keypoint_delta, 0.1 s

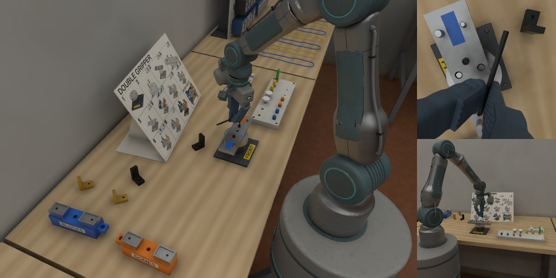R 106 706 885, 0 100 1, -51 -1 86, 4. Base. Camera 1695, 2 67 74, 100 -3 0

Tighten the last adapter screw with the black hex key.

R501499500496500503501500496 B500500500
